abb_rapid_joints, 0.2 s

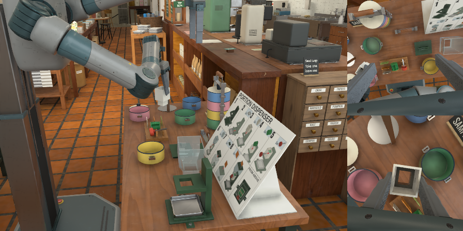R joints 56 2 -70 99 47 -98 37, 539 146 165, 18 19 -96, 72 -70 0, 53. L joints 106 -3 -90 59 104 -98 63, 663 -102 459, 0 0 -100, 0 -100 0, 128. Torso joints 796. Base. Camera 418 -1348 624, 11 92 -37, 99 -12 -2
T_ROB_R: MoveAbsJ [55.6,1.7,-70.4,98.9,46.6,-97.9,36.5], vmax, fine, tool0;
T_ROB_R: g_MoveTo 53.5;
T_ROB_L: MoveAbsJ [106.0,-3.5,-89.8,58.9,104.0,-97.5,63.4], vmax, fine, tool0;
T_ROB_L: g_MoveTo 128.0;
Set_torso [795.9];
Set_base [0.0,0.0,0.0];

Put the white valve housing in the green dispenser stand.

T_ROB_R: MoveAbsJ [56.5,5.9,-68.1,105.8,47.4,-103.9,49.0], vmax, fine, tool0;
T_ROB_R: g_MoveTo 43.5;
Set_base [0.0,-0.1,0.0];
